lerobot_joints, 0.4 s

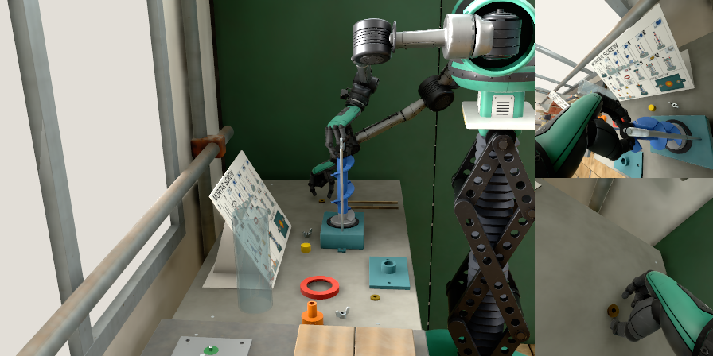R joints 23 24 -42 57 4 -38 54, 524 -261 31, 0 0 -100, 97 -25 0, 26, tips 15 18 124, 15 75 125, 6 43 74, -10 40 66, -21 39 59. L joints 92 8 -117 96 67 -95 127, 408 37 277, -14 17 -97, -77 -64 0, 22, tips 15 -27 124, 24 -65 125, 6 -64 125, -10 -40 61, -21 -40 56. Torso joints 442. Base. Camera 166 1783 795, 25 -91 -32, -97 -25 -5
{"right_j1.pos": 23.3, "right_j2.pos": 24.2, "right_j3.pos": -41.6, "right_j4.pos": 57.3, "right_j5.pos": 3.9, "right_j6.pos": -37.6, "right_j7.pos": 54.4, "right_grip.pos": 27, "right_thumb_x.pos": 15.0, "right_thumb_y.pos": 18.3, "right_thumb_z.pos": 124.5, "right_index_x.pos": 14.9, "right_index_y.pos": 75.2, "right_index_z.pos": 124.9, "right_middle_x.pos": 6.3, "right_middle_y.pos": 43.4, "right_middle_z.pos": 74.0, "right_ring_x.pos": -9.6, "right_ring_y.pos": 40.1, "right_ring_z.pos": 65.8, "right_little_x.pos": -21.1, "right_little_y.pos": 39.5, "right_little_z.pos": 59.5, "left_j1.pos": 91.5, "left_j2.pos": 8.3, "left_j3.pos": -117.4, "left_j4.pos": 95.7, "left_j5.pos": 66.8, "left_j6.pos": -95.2, "left_j7.pos": 127.2, "left_grip.pos": 23, "left_thumb_x.pos": 14.9, "left_thumb_y.pos": -27.2, "left_thumb_z.pos": 124.2, "left_index_x.pos": 23.8, "left_index_y.pos": -64.6, "left_index_z.pos": 125.0, "left_middle_x.pos": 5.7, "left_middle_y.pos": -64.0, "left_middle_z.pos": 124.9, "left_ring_x.pos": -9.6, "left_ring_y.pos": -40.4, "left_ring_z.pos": 61.1, "left_little_x.pos": -21.1, "left_little_y.pos": -40.0, "left_little_z.pos": 55.9, "t1.pos": 441.7, "forward.pos": 0.0, "left.pos": 0.0, "turn_left.pos": 0.0}

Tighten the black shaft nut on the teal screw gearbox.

{"right_j1.pos": 23.2, "right_j2.pos": 24.3, "right_j3.pos": -41.6, "right_j4.pos": 57.5, "right_j5.pos": 4.0, "right_j6.pos": -37.7, "right_j7.pos": 54.4, "right_grip.pos": 27, "right_thumb_x.pos": 15.3, "right_thumb_y.pos": 18.5, "right_thumb_z.pos": 124.4, "right_index_x.pos": 14.9, "right_index_y.pos": 75.4, "right_index_z.pos": 124.8, "right_middle_x.pos": 6.3, "right_middle_y.pos": 43.7, "right_middle_z.pos": 73.8, "right_ring_x.pos": -9.6, "right_ring_y.pos": 40.2, "right_ring_z.pos": 65.4, "right_little_x.pos": -21.6, "right_little_y.pos": 39.5, "right_little_z.pos": 59.6, "left_j1.pos": 99.5, "left_j2.pos": 21.9, "left_j3.pos": -126.8, "left_j4.pos": 116.6, "left_j5.pos": 40.2, "left_j6.pos": -67.6, "left_j7.pos": 95.5, "left_grip.pos": 8, "left_thumb_x.pos": 15.9, "left_thumb_y.pos": -39.7, "left_thumb_z.pos": 121.2, "left_index_x.pos": 22.8, "left_index_y.pos": -57.5, "left_index_z.pos": 123.2, "left_middle_x.pos": 5.7, "left_middle_y.pos": -59.3, "left_middle_z.pos": 123.2, "left_ring_x.pos": -9.6, "left_ring_y.pos": -40.9, "left_ring_z.pos": 57.7, "left_little_x.pos": -21.3, "left_little_y.pos": -41.2, "left_little_z.pos": 52.5, "t1.pos": 440.8, "forward.pos": 0.1, "left.pos": 0.0, "turn_left.pos": 0.0}
